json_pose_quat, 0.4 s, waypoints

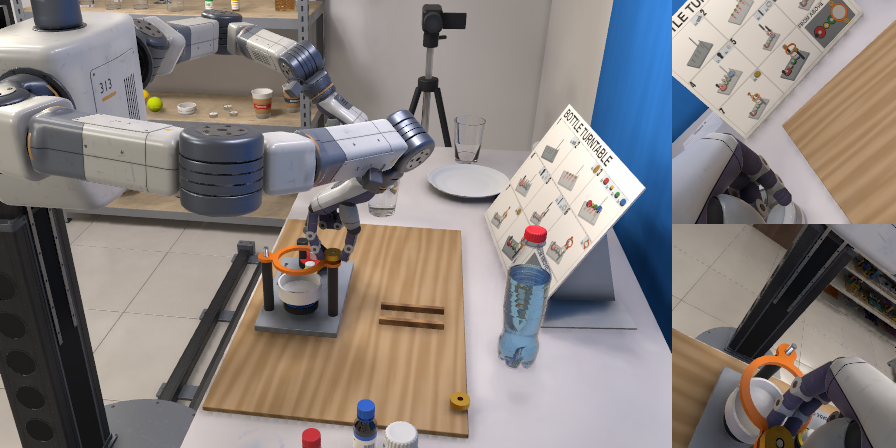R 493 -70 145, -1 -5 -100, -98 19 0, 23, tips 15 27 125, 24 64 126, 6 65 126, -10 40 66, -22 39 59. L 470 308 153, 0 0 -100, -99 14 0, 14, tips 15 -26 124, 15 -68 126, 6 -43 74, -9 -40 66, -21 -39 59. Camera 632 -1004 689, -13 88 -46, 99 14 0
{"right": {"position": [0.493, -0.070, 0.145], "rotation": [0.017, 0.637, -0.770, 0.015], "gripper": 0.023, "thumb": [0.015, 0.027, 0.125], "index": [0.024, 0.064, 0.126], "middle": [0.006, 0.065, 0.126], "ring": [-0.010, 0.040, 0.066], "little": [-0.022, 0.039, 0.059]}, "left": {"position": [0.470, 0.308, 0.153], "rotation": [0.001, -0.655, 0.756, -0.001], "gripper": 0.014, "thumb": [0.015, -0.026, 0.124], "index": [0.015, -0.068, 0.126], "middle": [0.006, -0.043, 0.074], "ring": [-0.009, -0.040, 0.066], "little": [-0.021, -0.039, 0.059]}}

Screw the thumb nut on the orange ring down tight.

{"right": {"position": [0.493, -0.070, 0.144], "rotation": [0.021, 0.458, -0.889, 0.012], "gripper": 0.005, "thumb": [0.016, 0.044, 0.120], "index": [0.023, 0.057, 0.123], "middle": [0.006, 0.056, 0.122], "ring": [-0.010, 0.040, 0.063], "little": [-0.021, 0.039, 0.057]}, "left": {"thumb": [0.015, -0.027, 0.124], "index": [0.015, -0.067, 0.125], "middle": [0.006, -0.043, 0.073], "ring": [-0.010, -0.040, 0.066]}}
